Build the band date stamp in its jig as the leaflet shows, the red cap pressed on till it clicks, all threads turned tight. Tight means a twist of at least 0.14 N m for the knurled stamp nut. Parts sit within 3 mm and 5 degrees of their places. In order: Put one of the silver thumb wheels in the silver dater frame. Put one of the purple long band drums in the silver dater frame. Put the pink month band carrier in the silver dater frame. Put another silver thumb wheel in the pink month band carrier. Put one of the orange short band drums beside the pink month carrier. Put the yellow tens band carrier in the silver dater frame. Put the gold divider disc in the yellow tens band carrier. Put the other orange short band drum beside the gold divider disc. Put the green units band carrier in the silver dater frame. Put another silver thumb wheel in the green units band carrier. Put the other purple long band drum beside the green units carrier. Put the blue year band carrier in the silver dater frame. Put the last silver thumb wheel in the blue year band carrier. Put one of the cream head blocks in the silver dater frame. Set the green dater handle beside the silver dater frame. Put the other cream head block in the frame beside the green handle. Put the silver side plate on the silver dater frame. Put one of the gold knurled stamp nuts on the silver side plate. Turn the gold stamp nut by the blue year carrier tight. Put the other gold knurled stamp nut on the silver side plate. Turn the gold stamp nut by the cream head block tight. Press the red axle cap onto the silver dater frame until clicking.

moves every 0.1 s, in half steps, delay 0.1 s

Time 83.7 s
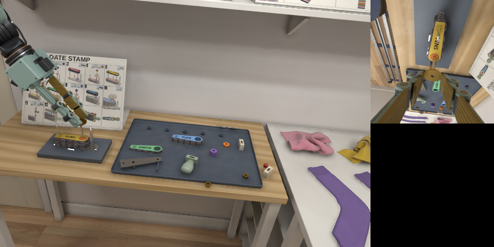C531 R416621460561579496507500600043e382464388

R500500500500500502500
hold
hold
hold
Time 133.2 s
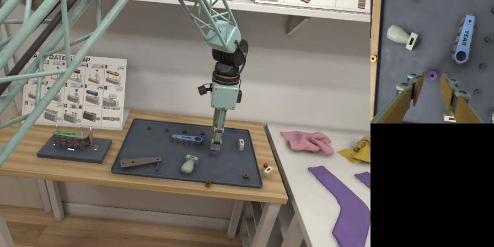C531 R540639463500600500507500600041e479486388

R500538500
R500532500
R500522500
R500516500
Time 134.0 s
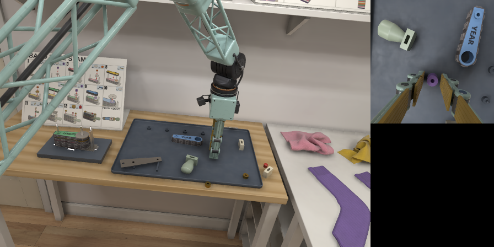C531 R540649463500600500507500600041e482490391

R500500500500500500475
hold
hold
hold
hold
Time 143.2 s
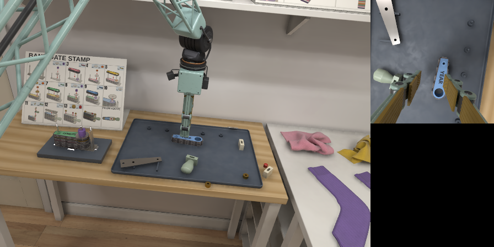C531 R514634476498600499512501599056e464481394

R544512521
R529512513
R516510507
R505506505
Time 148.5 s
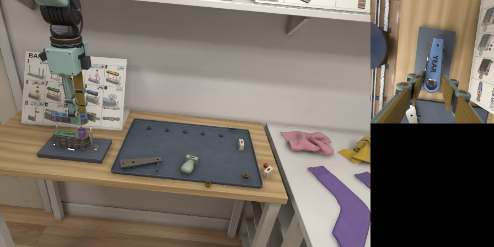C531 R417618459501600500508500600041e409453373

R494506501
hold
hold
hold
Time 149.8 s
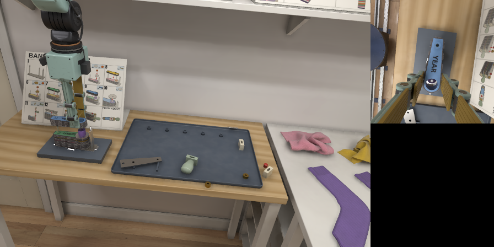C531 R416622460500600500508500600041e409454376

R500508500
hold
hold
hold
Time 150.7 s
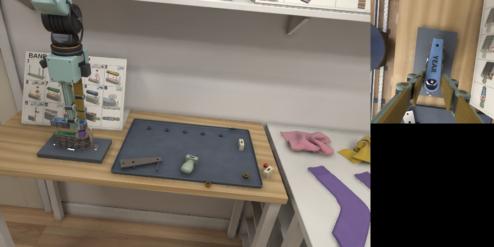C531 R416624459500600500508500600041e409455377

R500512500
hold
hold
hold
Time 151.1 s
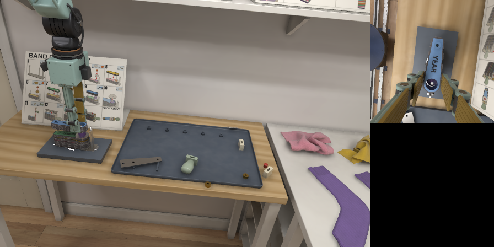C531 R416626459500600500508500600041e410456378

hold
R498506500
R500512500
R500520502
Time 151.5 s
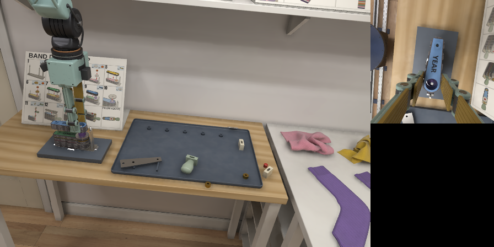C531 R416627460500600500508500600041e410456379

R500522500
R500520500
R500510500
R500504500
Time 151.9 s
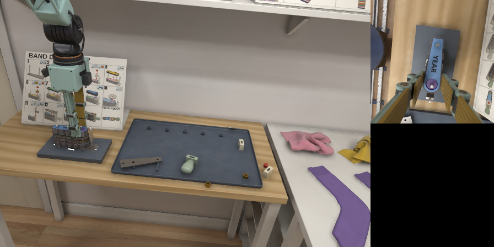C531 R416631460500600500508500600041e410458382

hold
hold
R500500500500500498519
hold
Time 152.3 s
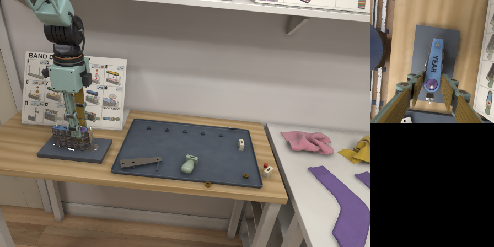C531 R416631460500600500508500600041e410458382

hold
hold
hold
hold
R506498499
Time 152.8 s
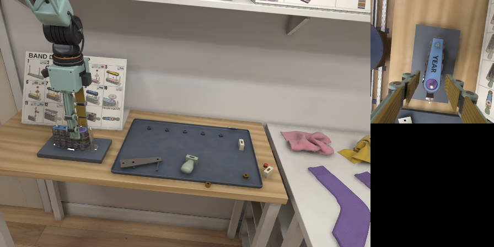C531 R416631460500600500508500600061e410458382

R516496499500498500500
R536494498500496500500
R560496498500494500500
R582500496500490500500
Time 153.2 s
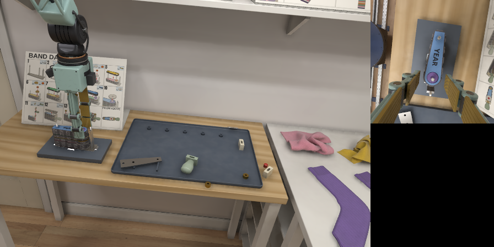C531 R423630459500600500505500600061e414458381

R597504495500486500500
R605506494500484498500
R606506494499482496500
R607508496499480496500
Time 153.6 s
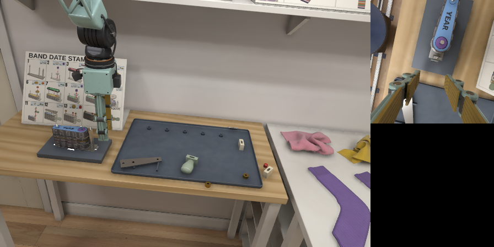C531 R445631458499600500493500600061e426459381

R607510497501478496500
R608510501501478494500
R606508504499478494500
R605510510499476494500
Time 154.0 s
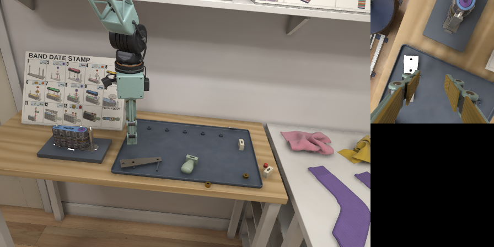C531 R466633458500600500478500598061e435462382

R604514516499476494500
R603512523501474494500
R602514527501474494500
R601512531501474494500
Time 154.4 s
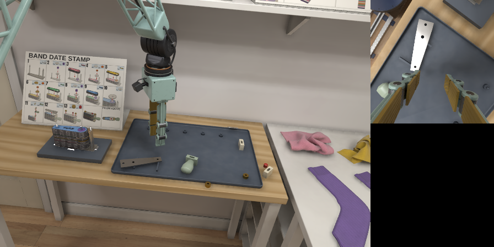C531 R491636462501600500457500590061e451470386

R600516537501474494500
R597516542501474494500
R595516546501474494500
R594516551501474494500
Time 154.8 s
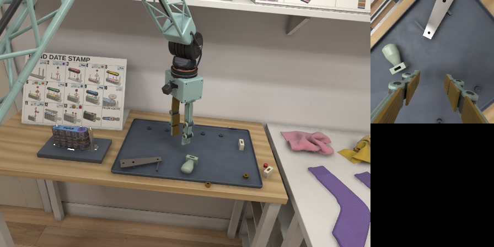C531 R512639471502600499440502580061e463480393

R591518553501476494500
R589516557501476494500
R591516557501476494500
R590514559501478496500
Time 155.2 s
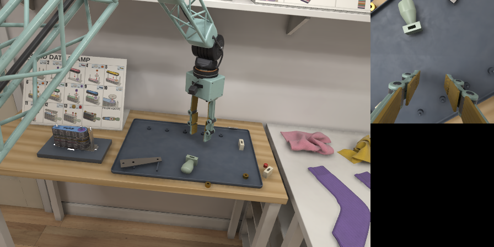C531 R530641481503600499428503569061e471490398

R588512560503478495500
R588510564503480493500
R585506566503482493500
R577502570503482495500
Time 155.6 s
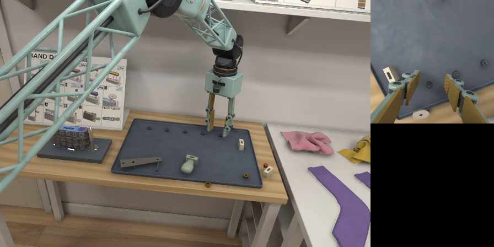C531 R549643494504600499418504557061e482508406

R571496571503484495500
R560496567503488495500
R545502557503492495500
R530506542503496495500
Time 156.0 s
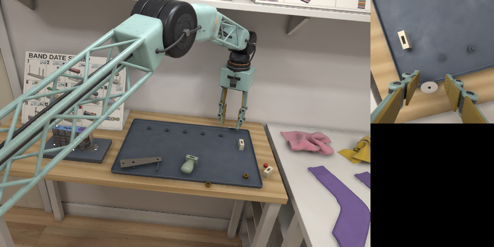C531 R564642509504600499412504547061e492535416

R517512527503498495500
R509514515
R503508508
R501504504
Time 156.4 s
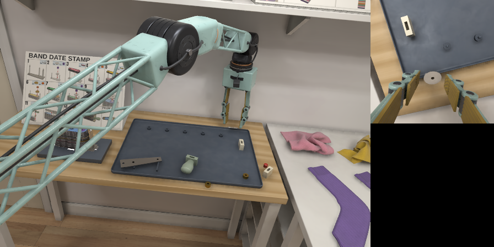C531 R566644513505600500412505546061e493542418

R500502502
hold
hold
R498500502499500496500
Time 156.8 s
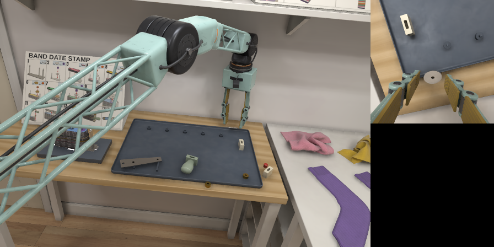C531 R566645513506600500412505546061e493541418

R498504502500500490500
R497506505501500484500
R497506507500500478500
R497512507500500478500
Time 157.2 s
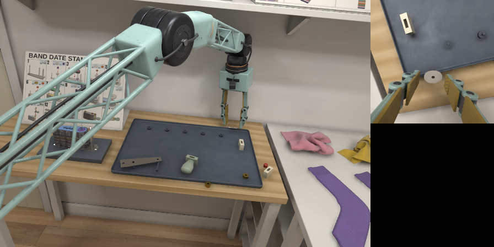C531 R566646513514599501412512547061e490536418

R497512507501500482500
R500510502
R500508502499498496500
hold
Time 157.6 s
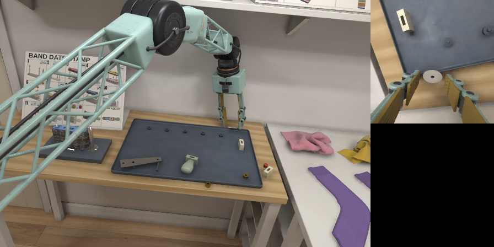C531 R566649514524597501414521546061e484531419

hold
hold
hold
R500500500500500500475
hold
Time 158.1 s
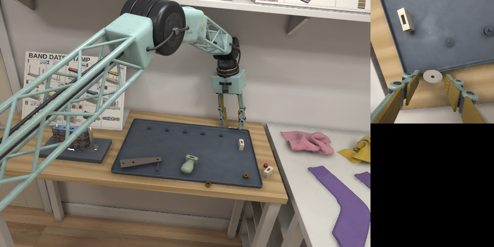C531 R566649514524597501414521546061e484531419

hold
hold
hold
hold
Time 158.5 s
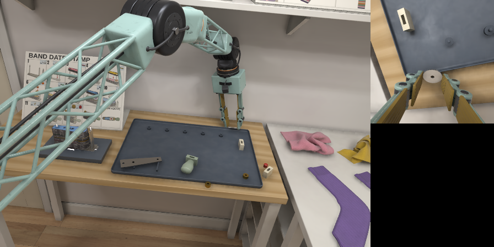C531 R566649514524597501414521546045e484531419

R500498500
R500492500500500502500
R500484498501500506500
R498476488499502516500
R496474478499502527500
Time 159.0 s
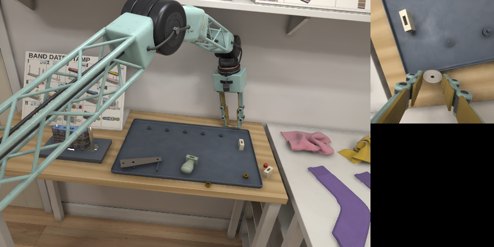C531 R566646514522598501413519546045e485530419

R497482470499500531500
R495490462499500531500
R489498447500500522500
R484498432
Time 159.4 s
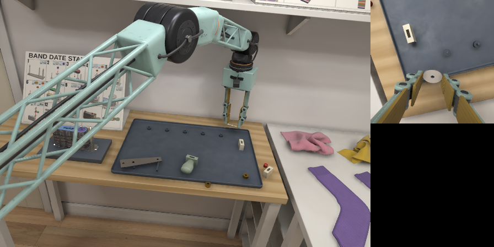C531 R565643505502600500411501546045e493531413

R472494420
R461492414
R446490412496504501500
R432488414496510499500
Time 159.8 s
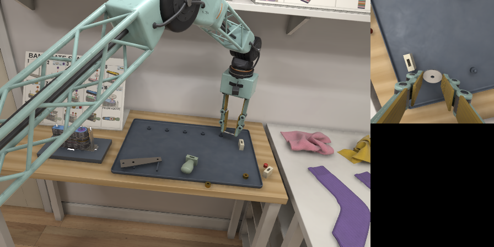C531 R557642487502600502412500547045e488508401

R421488422495514495500
R415488430495518493500
R408486441495520493500
R404486452495522493500
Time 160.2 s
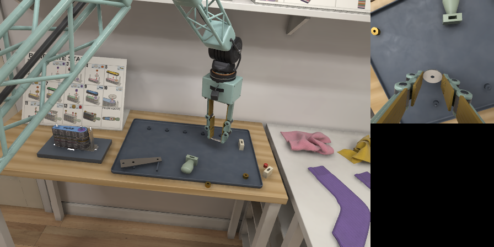C531 R539639472508600502419506558045e475487392

R398482463496524490500
R396482472496526490500
R393480478498528490500
R392482484500530490500
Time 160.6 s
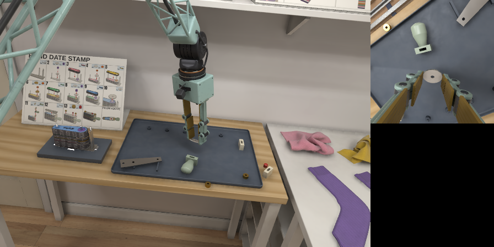C531 R516635465517598500433512573045e457473388

R393482490502530487500
R391482495502530487500
R392480497504530487500
R392480497504528487500
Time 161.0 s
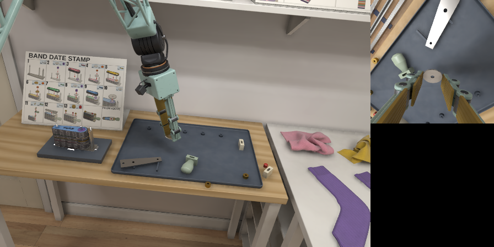C531 R492631463528596499452515587045e439466386

R392480497506528487500
R392482497506528487500
R392482497508528488500
R392480497508528488500
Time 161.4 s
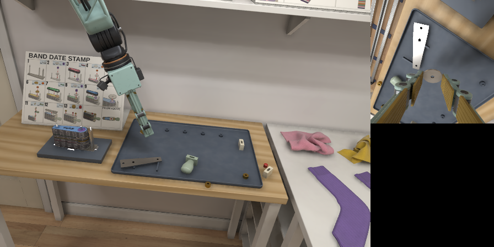C531 R472628462538593499471513595045e425462386

R392482497508526488500
R392482497508524488500
R392482497508522490500
R392482497507522491500
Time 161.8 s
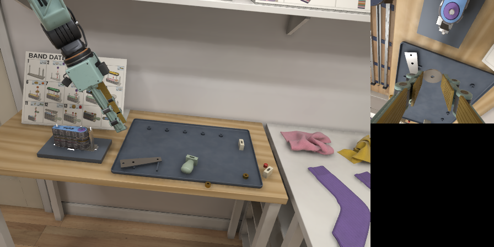C531 R445623461548588498492506599045e404459384

R394484496507520493500
R398488498505516493500
R414492497503512495500
R433500498504510497500
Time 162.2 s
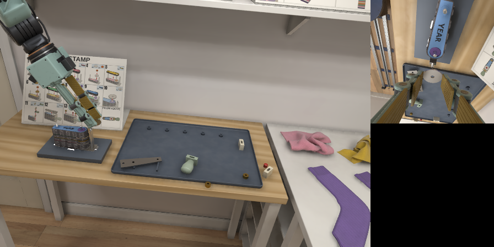C531 R426620460553585497503501600045e393460384

R453504500502506500500
R470506501
R486506500
R494506501
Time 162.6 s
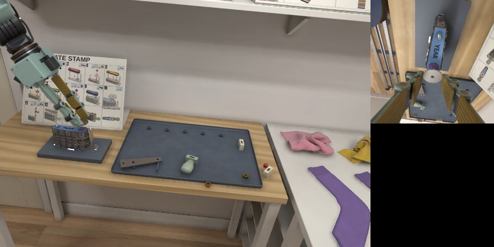C531 R417621459554584496507500600045e386461385

R498504500
hold
hold
hold
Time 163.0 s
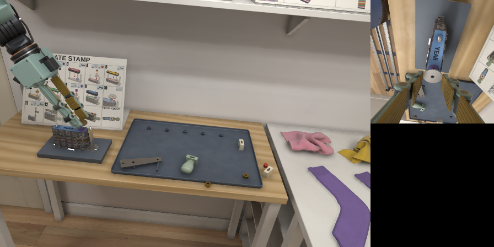C531 R416621459553584496507500600045e386461385

R500502502
R500506502
R500510502
R500510500
R500510500
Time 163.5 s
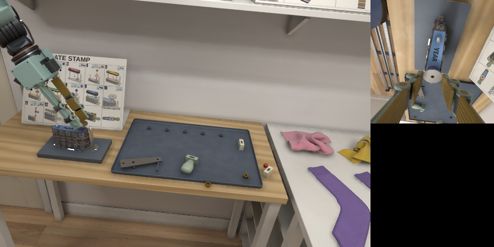C531 R416623460553584496507500600045e385462386

R500510500
R500510500
R500510500
R500510500
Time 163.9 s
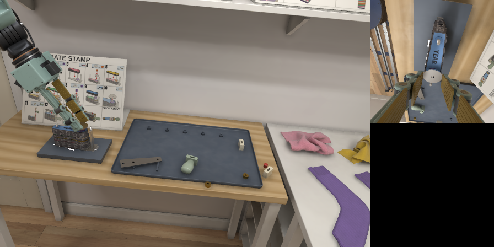C531 R416625460554584496507500600045e385463388

R500510500
R500510500
R500510500
R500508500
